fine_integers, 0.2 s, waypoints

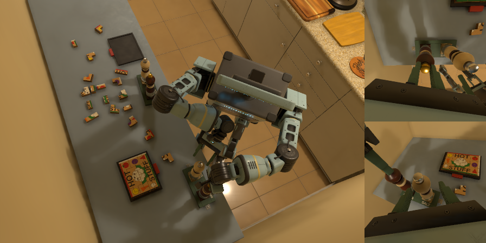R 451 -87 216, 74 -20 -64, -25 -97 1, 67. L 562 -6 229, 0 0 -100, -85 -52 0, 24. Base. Camera 940 -145 1514, -44 -7 -90, -36 93 10
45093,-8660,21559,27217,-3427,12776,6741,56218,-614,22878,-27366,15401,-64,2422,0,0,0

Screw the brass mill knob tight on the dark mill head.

45093,-8620,21500,27187,-3464,12881,6741,56216,-568,22603,-22673,21750,-56,1177,-39,-20,-1
